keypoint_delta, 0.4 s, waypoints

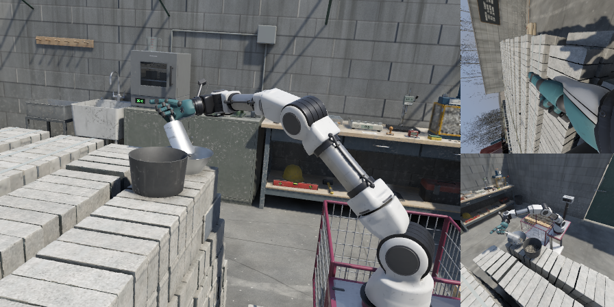R -239 176 1213, -66 -25 -71, -65 67 37, 0, tips 70 93 80, 22 41 62, 6 39 53, -12 41 47. Camera 1481, 2 26 97, 100 -7 0

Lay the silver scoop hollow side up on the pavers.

R538434455518525479512510486t494503500i500502497m500503501r500502500
